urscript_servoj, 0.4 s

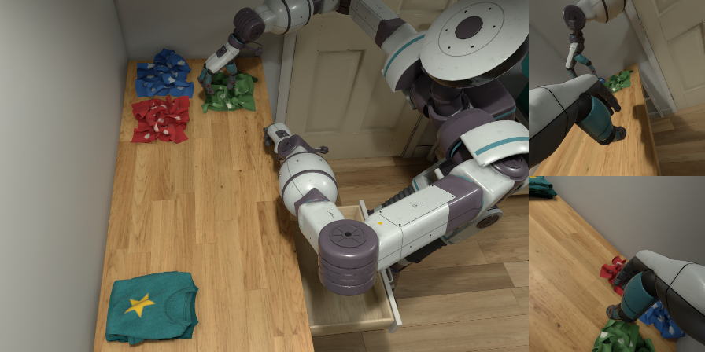R joints 70 85 -42 113 75 -57 20, 659 -480 986, -1 -1 -100, 99 17 -1, 50, tips 22 23 153, 30 93 155, 6 93 155. L joints 125 25 -114 123 39 -22 54, 509 -205 928, 6 -29 -96, -18 94 -29, 38, tips 21 -29 154, 30 -87 155, 6 -88 155. Torso joints 427. Base. Camera 800 720 2019, -17 -59 -79, -98 20 5
servoj([1.2229, 1.4812, -0.7274, 1.9769, 1.3012, -0.9958, 0.3507]) # right
rq_move(149) # right
set_thumb([0.022, 0.023, 0.153]) # right
set_index([0.030, 0.093, 0.155]) # right
set_middle([0.006, 0.093, 0.155]) # right
servoj([2.1866, 0.4324, -1.9924, 2.1522, 0.6855, -0.3871, 0.9341]) # left
rq_move(173) # left
set_thumb([0.021, -0.029, 0.154]) # left
set_index([0.030, -0.087, 0.155]) # left
set_middle([0.006, -0.088, 0.155]) # left
set_torso([0.427])
set_base([0.000, 0.000, 0.0000])

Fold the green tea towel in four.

servoj([1.2224, 1.4853, -0.7270, 1.9782, 1.3046, -0.9905, 0.3503]) # right
servoj([2.3881, 0.1090, -2.0694, 1.9496, 1.0107, -0.3431, 0.9101]) # left
set_torso([0.426])
